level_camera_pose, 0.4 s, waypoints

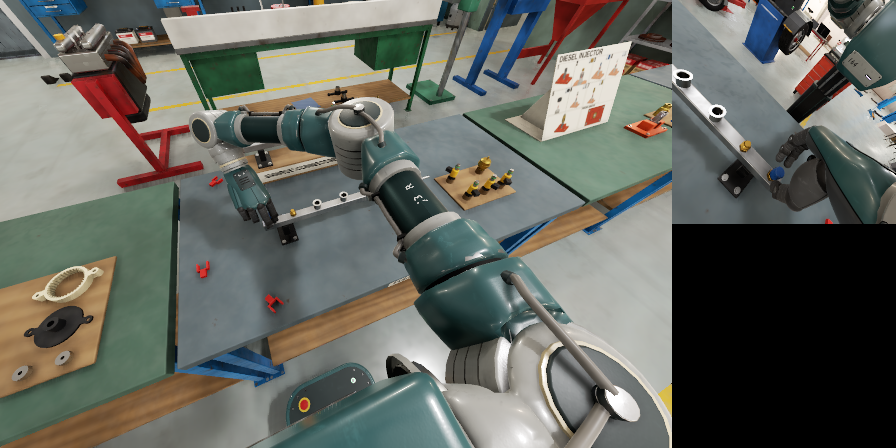R -178 452 360, 1 100 0, 57 0 -82, 25, tips 15 26 124, 24 67 125, 6 67 125, -10 40 66, -22 39 59. Base. Camera 552, 0 80 60, 100 0 0
R456613340501600500557500418025t500500500i500500500m500500500r500500500l500500500 B500500500

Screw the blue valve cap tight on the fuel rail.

R455613340501600501557500418020t500504500i500497500m500497500 B499499500
